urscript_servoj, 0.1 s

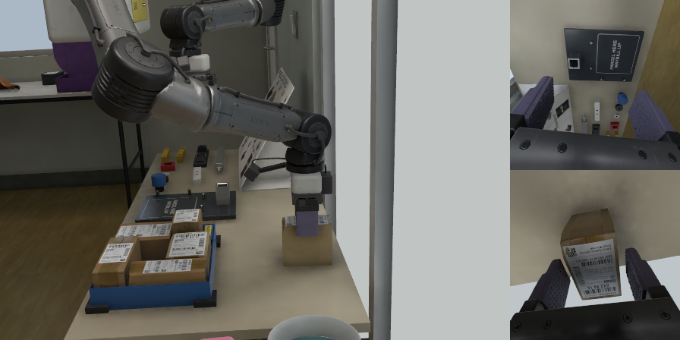R joints 26 58 -55 94 58 -71 35, 424 -403 80, -1 0 -100, 6 100 0, 71. L joints 75 -11 -104 117 71 -85 32, 198 -139 268, 0 -3 -100, -99 15 0, 94. Torso joints 511. Base. Camera 319 -1421 496, 1 96 -29, 100 -3 -5
servoj([0.4565, 1.0064, -0.9563, 1.6332, 1.0134, -1.2353, 0.6065]) # right
rq_move(63) # right
servoj([1.3101, -0.1949, -1.8202, 2.0439, 1.2333, -1.4903, 0.5608]) # left
rq_move(0) # left
set_torso([0.511])
set_base([0.000, 0.000, 0.0000])

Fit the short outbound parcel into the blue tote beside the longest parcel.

servoj([0.4554, 1.0049, -0.9566, 1.6302, 1.0113, -1.2319, 0.6050]) # right
rq_move(118) # right
